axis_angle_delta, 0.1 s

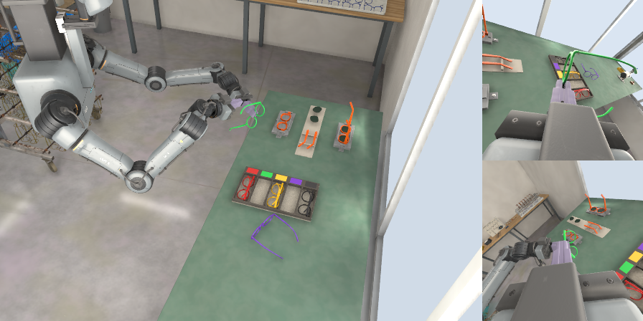R 672 -94 335, 73 62 -31, 53 -79 -31, 0. L 753 15 196, 49 -82 -30, -76 -57 32, 4. Base. Camera 518 -1376 1262, 10 72 -69, 99 -12 2

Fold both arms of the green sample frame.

right position: 0.0 -0.1 0.0; gripper: 0.0
left position: 0.0 -0.1 0.0; gripper: 0.0
base: 0.0 0.0 0.5
